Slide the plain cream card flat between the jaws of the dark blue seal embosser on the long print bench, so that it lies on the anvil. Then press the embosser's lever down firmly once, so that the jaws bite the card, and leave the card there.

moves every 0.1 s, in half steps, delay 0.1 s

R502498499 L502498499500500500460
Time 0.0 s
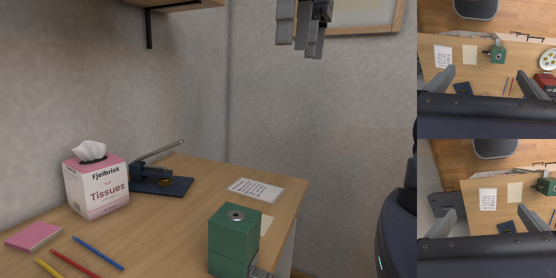C516 R561497405500600500451500413110e638454407 L532495350500600500451500413110e568455283

L502514506501500504460
L500536517505500509460
R504500499 L495560529509500514500
L494576536510500518460
L493586541511500519472
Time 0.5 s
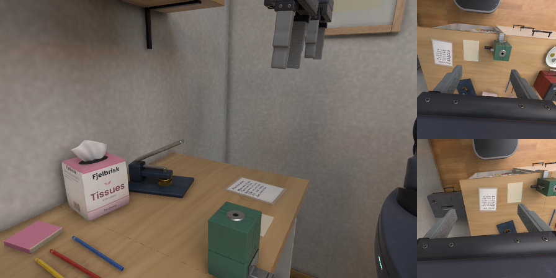C516 R562497405501600500451500413110e638454407 L530507356491599505451500413072e568455282

L492588545511500519500
L493592547512500521500
L492592545514500521500
L492592543514500521500
L492590543514500521500
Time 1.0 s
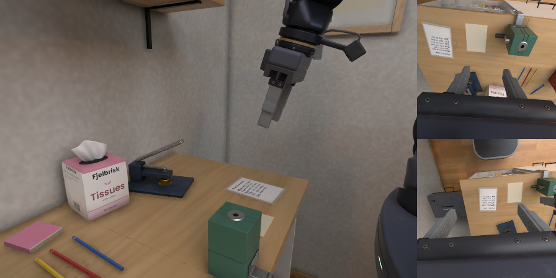C516 R562497405500600500451500413110e638454407 L527532368473595515451500413058e566455288

L494594542515500524500
L494592538516500528500
L496594531515502524500
L499596526510502518500
L498596520509500514500
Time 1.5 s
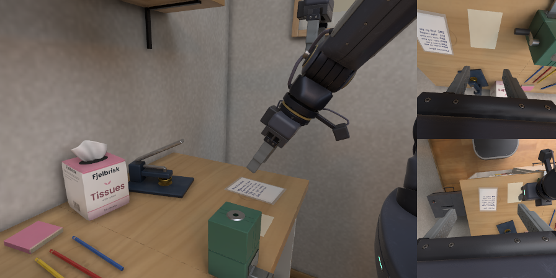C516 R562497405500600500451500413110e638454407 L525558378454585526451500413058e563455306

L500594513507500513500
L502584506506500511500
L501564502505500509500
L502542499505500507500
L502518499
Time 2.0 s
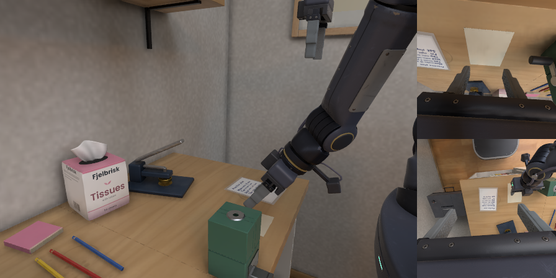C516 R562497406500600500451500413110e638454407 L525578380447579530451499413058e563461329

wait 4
L501498497
hold
hold
hold
L487512505
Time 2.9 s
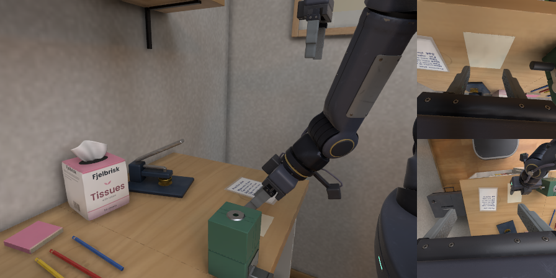C516 R562497406500600500451500413110e638454407 L525578380446579530451500413058e562461330

L475526513
L471532514
L475528513e476524528
L484524510e481520524
L491522505e481518519
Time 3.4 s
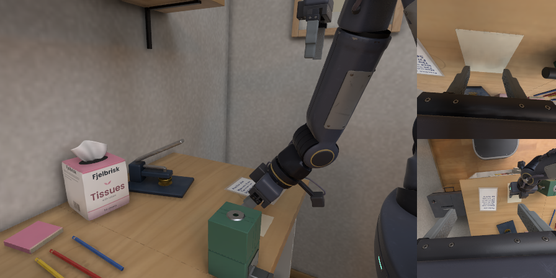C516 R562497406500600500451500413110e638454407 L519586384446579530451499413058e556467337

L494520502e482516515
L498518501e485514512
L511510494e494508506
L524508485e501502504
L538508476e507498502
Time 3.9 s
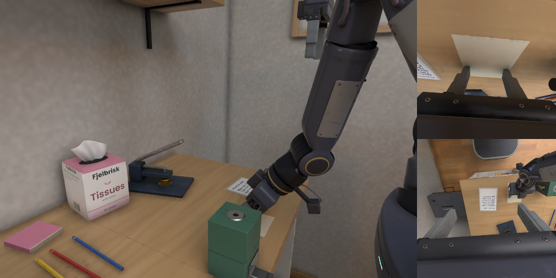C516 R562497406500600500451500413110e638454407 L519588384445578531451500413058e554469339

L547508471e509498501
L547508471e509498501
L549508470e512498504
L549508470e513498506
L547508471e511498507
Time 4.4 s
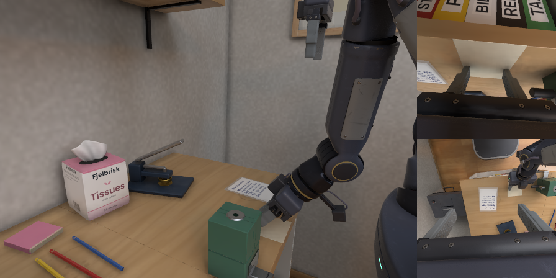C516 R562497406500600500451500413110e638454407 L531588377445578531451500413058e557468339

L543508472e511500507
L538508476e511500507
L526508483499500496500e506502506
Le502504506
hold
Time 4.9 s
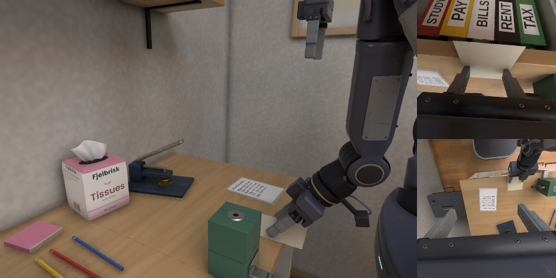C516 R562497406500600500451500413110e638454407 L537589374445578531451500413058e560467340

hold
L504498494
L503486497497500497540
L507482495499500498540
L514484493500500500540
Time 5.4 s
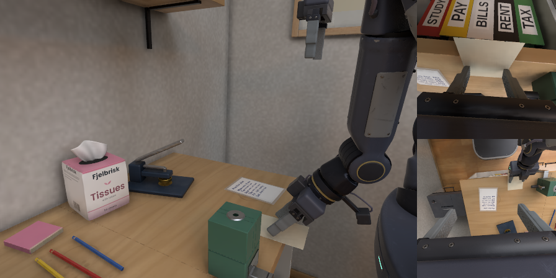C516 R562497405500600500451500413110e638454407 L538587373446579530451500413058e561465337

L521490488500498500540
L528496484500498500540
L531500481500500500530
L531502481500500500500
L526504484
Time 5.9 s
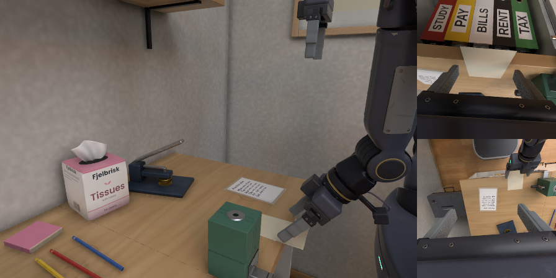C516 R562497406500600500451500413110e638454407 L545586369446579530452500412098e564464337

L518508490
L509514495
L503520497
L501514497
L501506497
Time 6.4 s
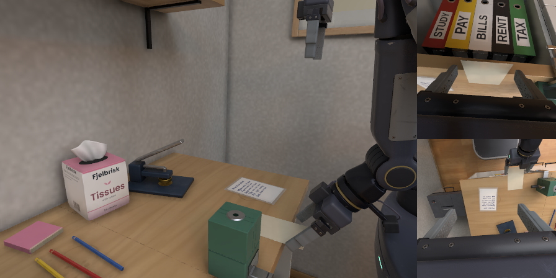C516 R562497406500600500451500413110e638454407 L547589368446579530452500412102e564467342

hold
L502500499
L502500499500498500480
Le507500502
hold
hold
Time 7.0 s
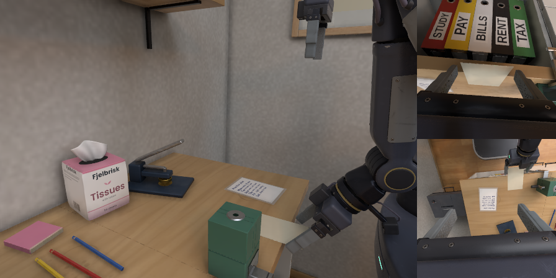C516 R562497406500600500451500413110e638454407 L547590368446579529452500412102e565467343

hold
hold
hold
hold
L498482501
L496466501
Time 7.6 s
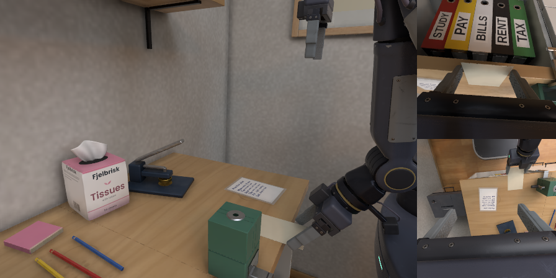C516 R562497406500600500451500413110e638454407 L547589368446579529452500412085e565466341

L491458510
L484460520
L473472537500494500500e508486476
L464484553499488498500e504500505
L456494568499486498500
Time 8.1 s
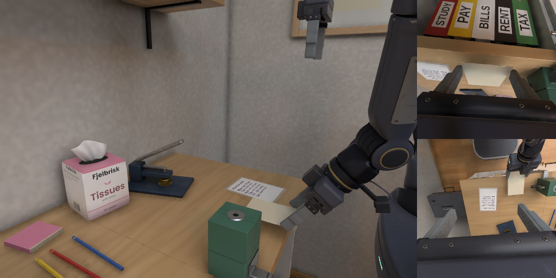C516 R562497405500600500451500413110e638454407 L542580375445579527455500411085e567461332

L449500579499486498500
L448502582499486498500
L448500582499484498500
L447500584501484497500
L448500582501486497500
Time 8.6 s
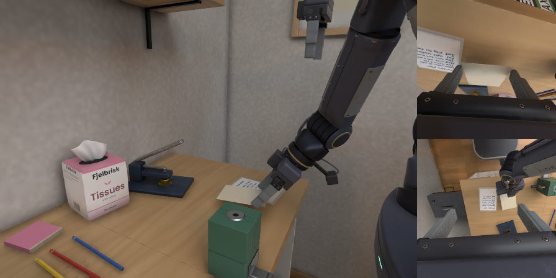C516 R562497406500600500451500413110e638454407 L528580397444581518469500405085e561469344

L446502574500486500500
L443502562500488500500
L444502545
L453502523
L471500508
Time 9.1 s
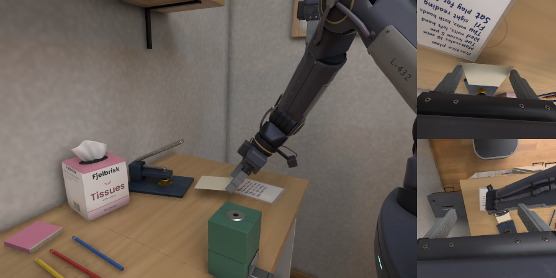C516 R562497406500600500451500413110e638454407 L513581414443582512478500402085e553479351

hold
hold
hold
L482504502
L462510507499500498500
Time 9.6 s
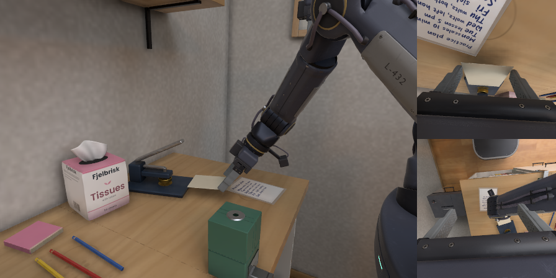C516 R562497406500600500451500413110e638454407 L510582415443581513478500403085e552480352

L455514510
L455512510
L456508509
L454502508
L454500508
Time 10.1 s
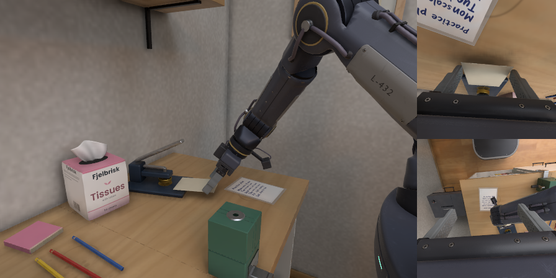C516 R562497406500600500451500413110e638454407 L498585418444582512478500402085e545486353

L453498510
L453498510
L450498509
L456500507
L462500507
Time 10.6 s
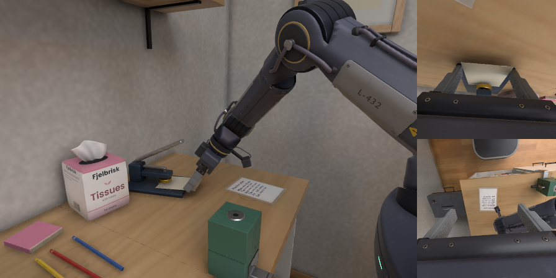C516 R562497406500600500451500413110e638454407 L484585421444582512478500403085e539492353

L468498507
L474500505e480522497
L486500503e484516497
Le494506500
hold
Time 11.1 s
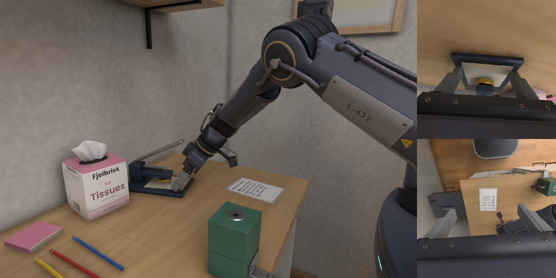C516 R562497406500600500451500413110e638454407 L477585422444582512478500403085e535496353

hold
hold
hold
L501498497500500500515
hold
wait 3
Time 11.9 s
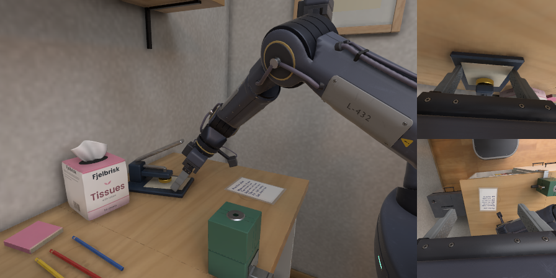C516 R562497406500600500451500413110e638454407 L478585422444582512478500403097e535496353

hold
L508492497
L519478493
L531462491
L538450489
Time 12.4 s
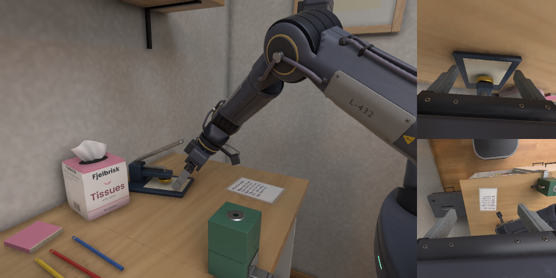C516 R562497406500600500451500413110e638454407 L481581421444582513478500403100e537492351

L539442491501500502460
L535430490502500506460
L529416492503500509460
L523406492502500512500
L509402495501500510460
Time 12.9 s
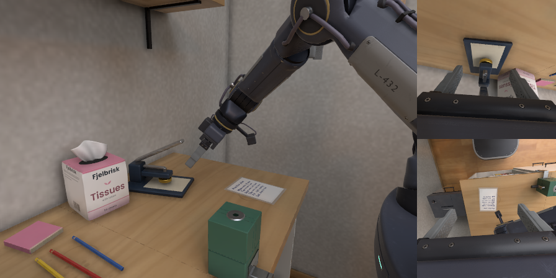C516 R562497406500600500451500413110e638454407 L490561419439578514477500403070e546478345

L492404501501498504460
L470426506500498500460
L452456508500500500460
L445480511
L448498510
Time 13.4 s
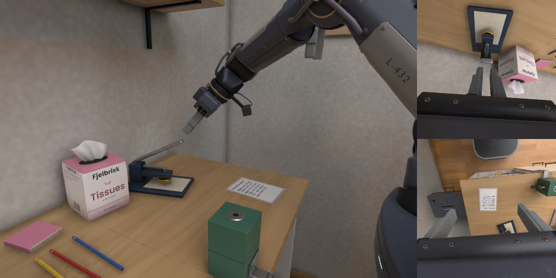C516 R562497406500600500451500413110e638454407 L481545421438577514478500402000e544477342

L466504506
L485502501
hold
hold
hold
hold
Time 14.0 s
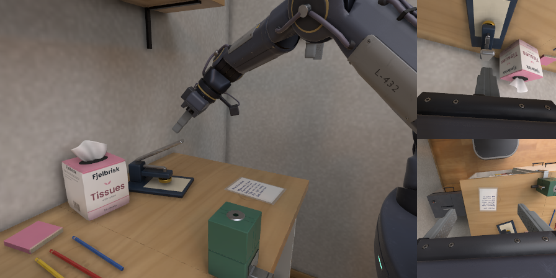C516 R562497406500600500451500413110e638454407 L476546422437577514478500403000e542480344

L501514497
L501530497e489514506
L504540499499500496500
L508542497498500494500
L513546495499500490500
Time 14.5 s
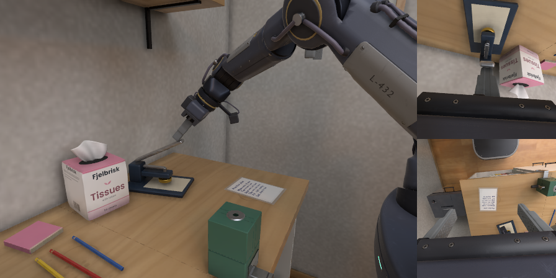C516 R562497406500600500451500413110e638454407 L476553422439578514478500402000e540483345

L519552493498500488500
L517552494497500486500
L511548496496500489500
L507542495497500492500
L503538497
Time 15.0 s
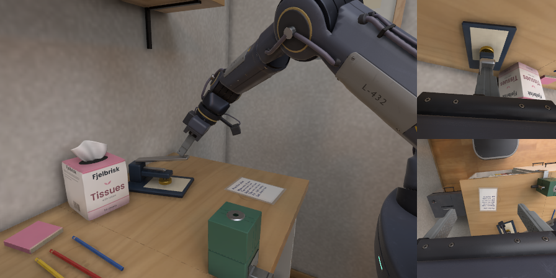C516 R562497405500600500451500413110e638454407 L480565422446583512478500402000e538487347

L501534497
L501540497
hold
hold
L501542497
hold
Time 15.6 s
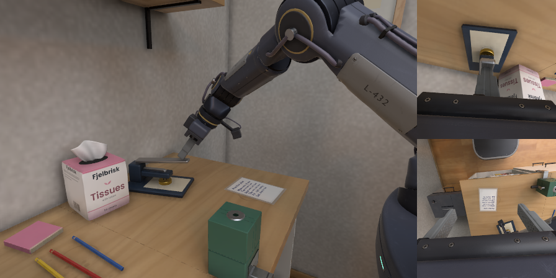C516 R562497405500600500451500413110e638454407 L480565422445582513478501402000e538487347

L501538497
L501522497
L499502498497500497500
L496476499499500503500
L491450499503500508500
L491434499503500509500
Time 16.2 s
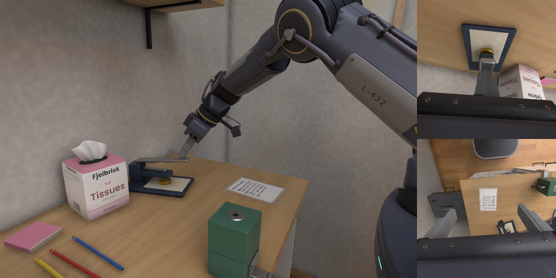C516 R562497406500600500451500413110e638454407 L479561422444582512478500402000e539484346

L497430499501500510500
L511424496501500510500e517470481
L525430493503500508500e515470476
L519452493e496486478
Le475508483
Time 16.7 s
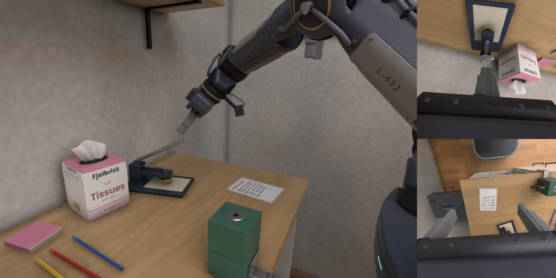C516 R562497406500600500451500413110e638454407 L481543421437577514478500402000e542478341

L499498498e463520485
Le461522486
Le461526486
Le462528488
Le464532489
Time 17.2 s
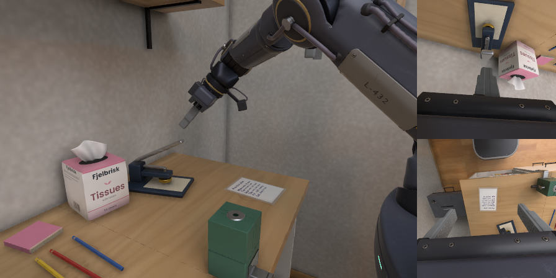C516 R562497406500600500451500413110e638454407 L481542421438577514478500402000e532484337

Le465534491
Le466536493
Le466538493
L519496493500500500540e478524491
L558488484500500500540e497494484
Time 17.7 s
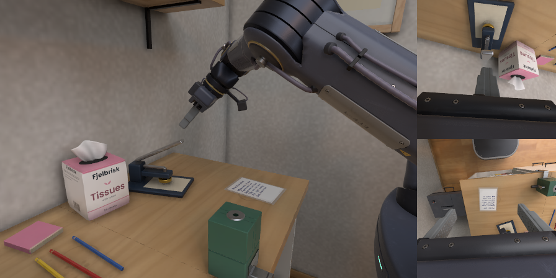C516 R562497406500600500451500413110e638454407 L481542421438577514478500402000e524492334

L588480480501500502540e511472483
L596480477501500502540e518466485
L586486480500500500540e518472491
L568490482497500499540e511484496
L545494489497500499540e502496499
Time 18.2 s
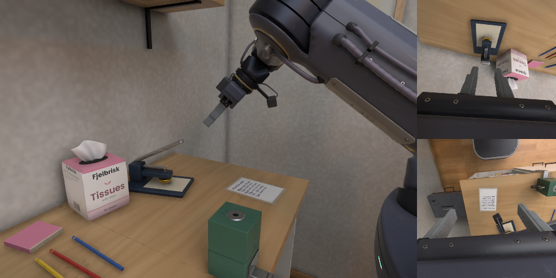C516 R562497405500600500451500413110e638454407 L503538416437576515478500403044e527485331

L523498494500500500540e498502501
L507500495500500500540e500502500
L501500497499500498530
hold
hold
